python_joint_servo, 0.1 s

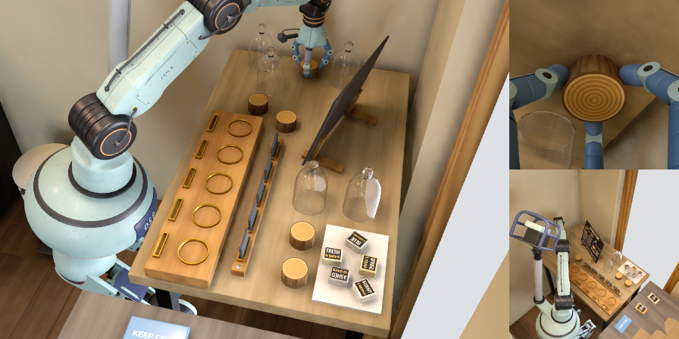R joints -53 42 60 -9 71 -34, 369 504 28, -1 1 -100, 0 100 1, 51, tips 0 -34 146, 29 17 146, -29 17 146. Torso joints 149. Base. Camera 524 -864 1013, -16 67 -72, 97 23 0
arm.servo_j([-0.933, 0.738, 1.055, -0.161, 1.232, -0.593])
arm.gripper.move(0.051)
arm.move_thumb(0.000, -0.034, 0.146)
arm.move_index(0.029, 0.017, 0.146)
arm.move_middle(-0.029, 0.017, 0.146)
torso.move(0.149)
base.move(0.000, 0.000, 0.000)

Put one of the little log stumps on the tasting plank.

arm.servo_j([-0.935, 0.730, 1.042, -0.160, 1.253, -0.594])
arm.gripper.move(0.035)
arm.move_thumb(0.000, -0.022, 0.143)
arm.move_index(0.013, 0.007, 0.140)
arm.move_middle(-0.014, 0.008, 0.140)
